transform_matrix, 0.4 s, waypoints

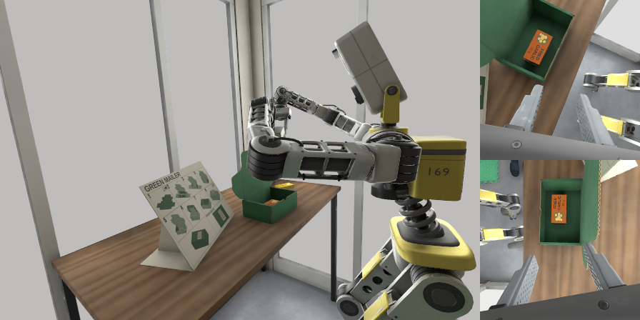R 479 -272 371, 0 38 -93, 100 1 0, 60. L 405 34 295, -1 -48 -88, -100 1 0, 44. Base. Camera 131 844 438, 45 -88 -17, -89 -45 -7
right matrix: -0.007 1.000 0.002 0.479 0.926 0.006 0.378 -0.272 0.378 0.004 -0.926 0.371; gripper: 0.060
left matrix: -0.008 -1.000 -0.009 0.405 -0.875 0.011 -0.483 0.034 0.483 0.004 -0.875 0.295; gripper: 0.044
base: 0.000 0.000 0.000

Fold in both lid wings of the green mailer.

right matrix: -0.007 1.000 0.001 0.479 0.926 0.006 0.376 -0.271 0.376 0.003 -0.926 0.371
left matrix: -0.008 -1.000 -0.008 0.405 -0.875 0.011 -0.484 0.035 0.484 0.003 -0.875 0.295
base: 0.000 0.000 -0.171
